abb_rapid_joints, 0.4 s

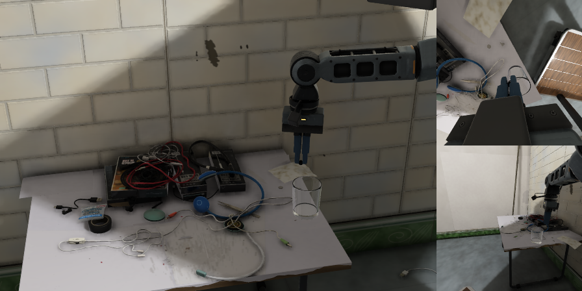R joints -100 -43 73 100 45 -85 94, 704 -92 543, -3 7 -100, -91 -41 0, 7. Torso joints 245. Camera 106 1113 1275, 51 -73 -46, -83 -56 -2
MoveAbsJ [-99.8,-42.9,73.0,99.8,44.8,-85.4,94.1], vmax, fine, tool0;
g_MoveTo 7.3;
Set_torso [244.5];

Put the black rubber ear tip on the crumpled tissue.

MoveAbsJ [-109.5,-45.5,82.2,81.3,47.3,-78.2,83.9], vmax, fine, tool0;
g_MoveTo 5.7;
